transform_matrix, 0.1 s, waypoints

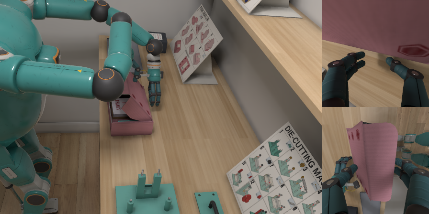R 423 -50 1025, 6 0 -100, -100 -2 -6, 83, tips 0 -51 146, 12 50 147, -12 49 147. L 573 11 869, 1 -42 -91, -3 91 -42, 47, tips 0 33 145, 12 -31 147, -12 -31 147. Base. Camera 292 -1074 1723, 22 75 -62, 97 -18 13
right matrix: 0.025 -0.998 0.064 0.423 -1.000 -0.025 0.004 -0.050 -0.002 -0.064 -0.998 1.025; gripper: 0.083; thumb: 0.000 -0.051 0.146; index: 0.012 0.050 0.147; middle: -0.012 0.049 0.147
left matrix: -0.999 -0.035 0.006 0.573 -0.034 0.908 -0.418 0.011 0.009 -0.418 -0.909 0.869; gripper: 0.047; thumb: 0.000 0.033 0.145; index: 0.012 -0.031 0.147; middle: -0.012 -0.031 0.147
base: 0.000 0.000 0.000

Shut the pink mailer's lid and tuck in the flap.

right matrix: 0.020 -0.999 -0.032 0.424 -1.000 -0.020 -0.001 -0.046 0.000 0.032 -0.999 1.038; gripper: 0.079; thumb: 0.000 -0.049 0.146; index: 0.012 0.043 0.146; middle: -0.012 0.042 0.146
left matrix: -0.999 -0.035 -0.012 0.569 -0.026 0.908 -0.417 0.010 0.026 -0.417 -0.909 0.868; gripper: 0.048; thumb: 0.000 0.033 0.146; index: 0.012 -0.032 0.147; middle: -0.012 -0.032 0.147
